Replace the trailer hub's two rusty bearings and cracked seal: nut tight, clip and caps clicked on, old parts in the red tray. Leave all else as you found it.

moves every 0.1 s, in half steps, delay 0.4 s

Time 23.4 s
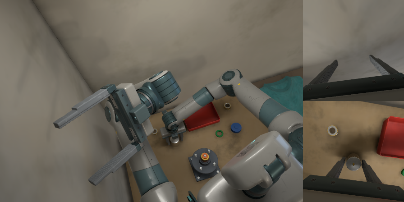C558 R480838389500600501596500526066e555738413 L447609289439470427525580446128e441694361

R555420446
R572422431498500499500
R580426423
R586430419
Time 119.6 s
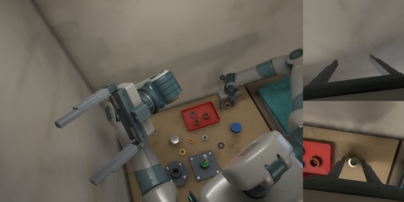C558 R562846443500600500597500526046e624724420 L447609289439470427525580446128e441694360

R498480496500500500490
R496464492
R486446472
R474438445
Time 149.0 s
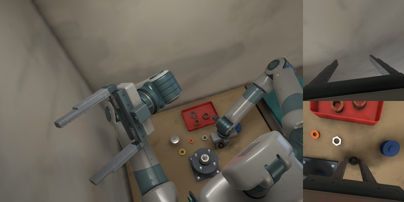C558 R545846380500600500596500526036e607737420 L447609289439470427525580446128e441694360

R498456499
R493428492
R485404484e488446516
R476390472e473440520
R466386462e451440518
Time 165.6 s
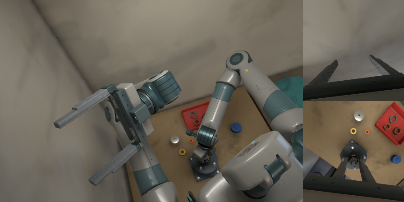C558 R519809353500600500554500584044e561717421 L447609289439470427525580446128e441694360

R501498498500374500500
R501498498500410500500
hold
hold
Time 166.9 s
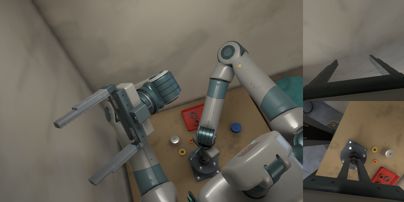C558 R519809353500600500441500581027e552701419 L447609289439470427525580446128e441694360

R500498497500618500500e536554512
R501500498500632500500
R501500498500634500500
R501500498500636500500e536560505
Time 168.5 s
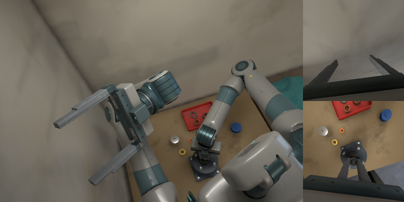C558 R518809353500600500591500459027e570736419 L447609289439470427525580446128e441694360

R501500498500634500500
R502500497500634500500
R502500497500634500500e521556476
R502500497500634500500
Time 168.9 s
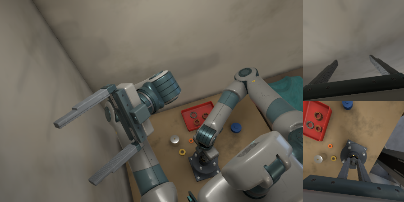C558 R518809353500600500534500406027e574746416 L447609289439470427525580446128e441694360

R502500497500634500500
R502500497500634500500
R502500497500634500500
R502500497500626500500
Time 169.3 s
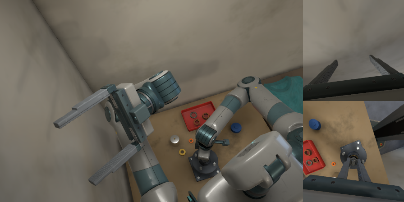C558 R518809353500600500455500411027e577756411 L447609289439470427525580446128e441694360

R502500497500590500500
hold
hold
hold
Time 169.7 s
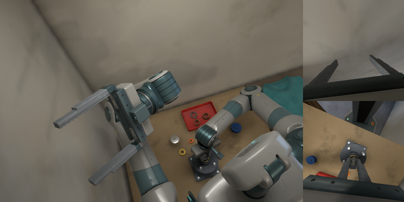C558 R518810353500600500405500470027e580767404 L447609289439470427525580446128e441694360

R502498497500500500500
hold
hold
R502498497500498500517
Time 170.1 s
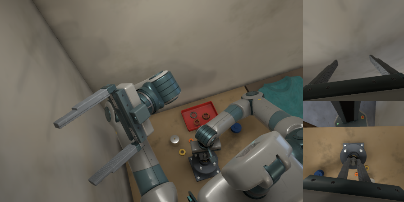C558 R519810353500600500401500490027e581770402 L447609289439470427525580446128e441694360

hold
hold
hold
R500500497500492500500
R500500497500456500500
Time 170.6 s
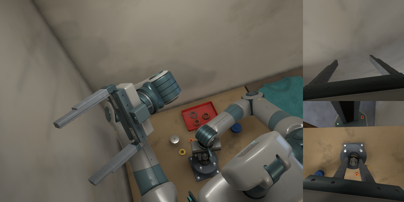C558 R519809353500600500401500490044e581770402 L447609289439470427525580446128e441694360

R500498497500412500500
R500498500500382500500e489436544
R500498500500370500500
R501498498500366500500
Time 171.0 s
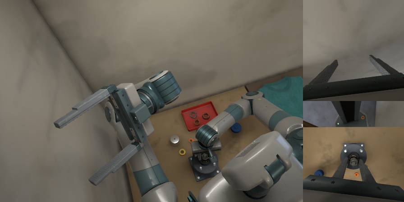C558 R519810353500600500402500482044e580770403 L447609289439470427525580446128e441694360

R500498497499366502500
R501498496499366502500
R501498498498366499500
R501498498498366499500e481434528
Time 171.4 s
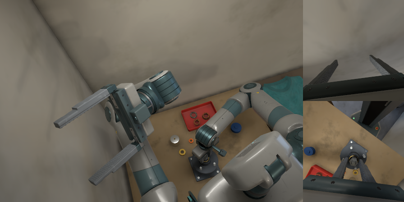C558 R519810353500600501439501421044e578759410 L447609289439470427525580446128e441694360

R501498498500366500500
R500498497500366500500
R501498496500366500500
R500498497498366499500e478436519
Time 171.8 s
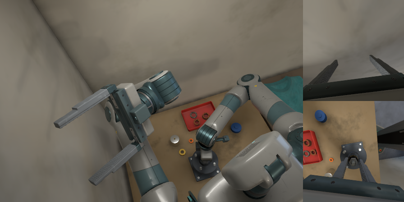C558 R519810353500600500515500401044e575749415 L447609289439470427525580446128e441694360

R501498498498366499500
R501498498500366500500
R501498498500366500500
R501498498500366500500e476436509
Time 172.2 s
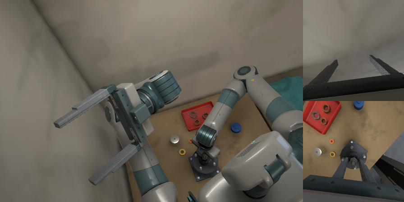C558 R519810353500600500582500443044e571738418 L447609289439470427525580446128e441694360

R501498498500366500500
R501498498500368500500
R500498497498366499500
R500498497498366499500e468436499
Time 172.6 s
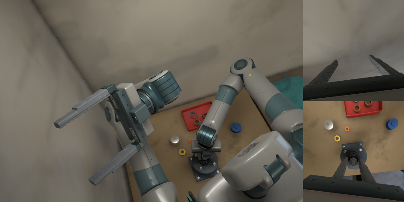C558 R519810353500600500598500519044e566728420 L447609289439470427525580446128e441694360

R500498497500366500500
R501498498500366500500
R501498498500366500500e464434491
R501498498500366500500
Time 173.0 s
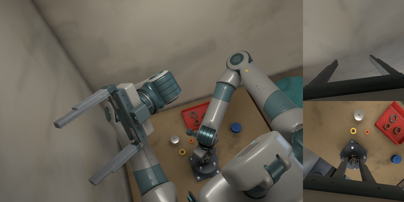C558 R519810353500600500554500584044e561717421 L447609289439470427525580446128e441694360

R501498498500374500500
R501498498500412500500
R501498498500454500500
hold
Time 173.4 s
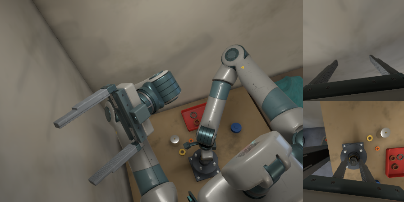C558 R519810353500600500477500597044e555706420 L447609289439470427525580446128e441694360

hold
hold
R501500498502500501460
R501500498502500501460
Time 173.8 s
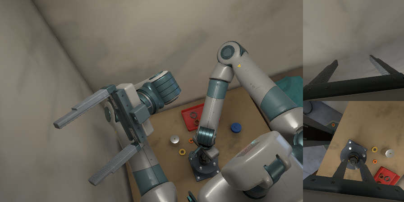C558 R518809353500600500441500581044e552701418 L447609289439470427525580446128e441694360

R502498497500500500464
hold
R501498498500508500500
R501498498500546500500
R501498498500588500500e526536509
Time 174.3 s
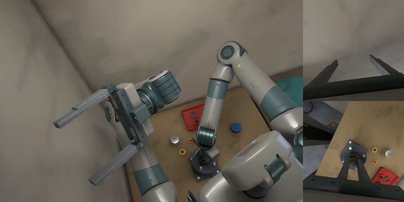C558 R519810353500600500441500581027e552701418 L447609289439470427525580446128e441694360

R501498498500620500500
R501498498500630500500
R501498498500634500500
R501498498500634500500
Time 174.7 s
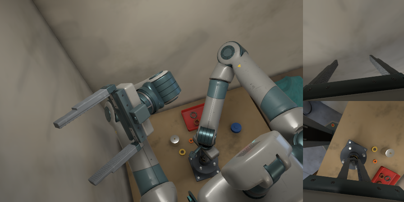C558 R519810353500600500453500588027e554704419 L447609289439470427525580446128e441694360

R501498498500634500500e533556502
R501498498500634500500
R501498498500634500500
R501498498500634500500
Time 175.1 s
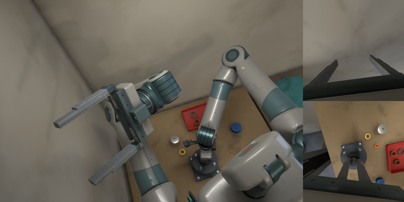C558 R519810353500600500528500596027e560715421 L447609289439470427525580446128e441694360

R501498498500634500500
R501498498500634500500e530558493
R501498498500634500500
R501498498500634500500
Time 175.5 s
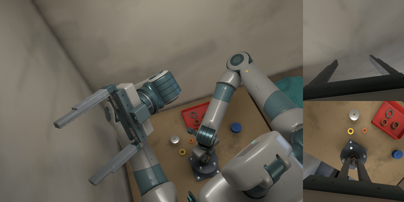C558 R519810353500600500589500546027e565725421 L447609289439470427525580446128e441694360

R501498498500634500500
R501498498500634500500e526556485
R501498498500634500500
R501498498500634500500
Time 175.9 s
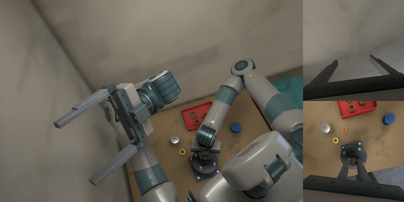C558 R519810353500600500595500468027e570736419 L447609289439470427525580446128e441694360

R501498498500634500500
R501498498500634500500e522556477
R501498498500634500500
R502500497500634500500
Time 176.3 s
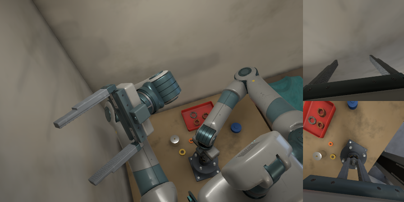C558 R519810353500600500543500410027e574747416 L447609289439470427525580446128e441694360

R502500497500634500500
R502500497500634500500
R502500497500634500500e515556464
R502500497500626500500
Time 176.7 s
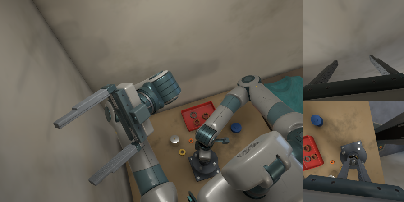C558 R519810353500600500464500407027e578757411 L447609289439470427525580446128e441694360

R502498497500588500500
R502498497500546500500
hold
hold
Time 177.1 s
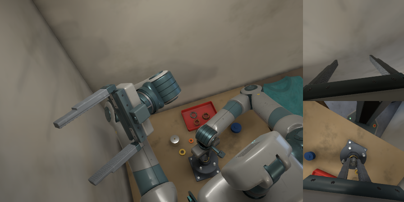C558 R519810353500600500408500461027e580767404 L447609289439470427525580446128e441694360

hold
R502498497500498500517
hold
hold
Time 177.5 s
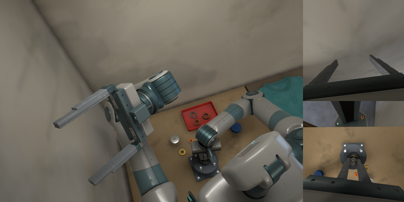C558 R519810353500600500401500490027e581770402 L447609289439470427525580446128e441694360

hold
R498500499500492500500
R498500499500456500500
R500498497500412500500
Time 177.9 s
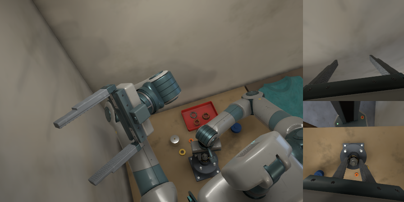C558 R519810353500600500401500490044e581770402 L447609289439470427525580446128e441694360

R501498498500382500500
R501498498500370500500
R501498498500368500500
R501498498500366500500e485432536
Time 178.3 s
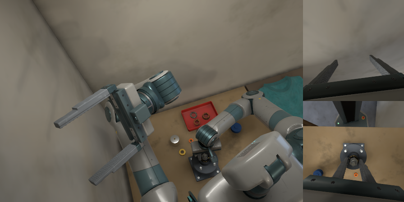C558 R519810353500600500403500476044e580767405 L447609289439470427525580446128e441694360

R500498497500366500500
R500498497500366500500
R500498497498366499500
R501498498498366499500
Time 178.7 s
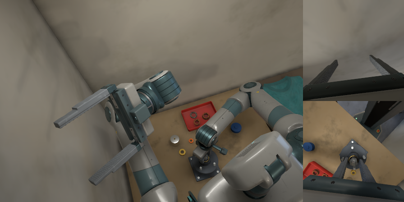C558 R519810353500600500447500415044e577757411 L447609289439470427525580446128e441694360

R501498498498366499500e482436524
R502498497500366500500
R502498497500366500500
R501498498500366500500
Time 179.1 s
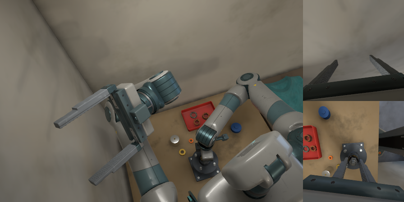C558 R519810353500600500525500403044e574746416 L447609289439470427525580446128e441694360

R501498498498366499500e478434516
R500498497498366499500
R500498497498366499500
R500498497500366500500
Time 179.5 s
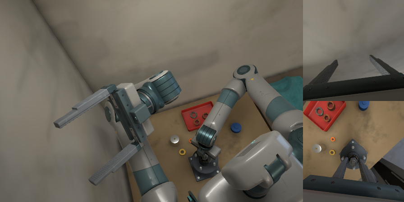C558 R519810353500600501587500451044e570736419 L447609289439470427525580446128e441694360

R501498498500366500500e474436505
R501498498500366500500
R501498498500366500500
R501498498500366500500
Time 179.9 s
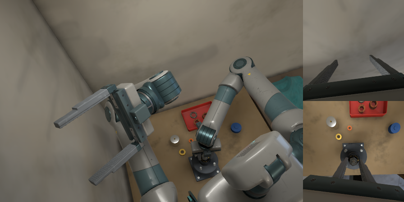C558 R519810353500600500596500529044e565725421 L447609289439470427525580446128e441694360

R501498498500366500500e468432496
R501498498501368498500
R501498498501368498500
R500498497501374498500
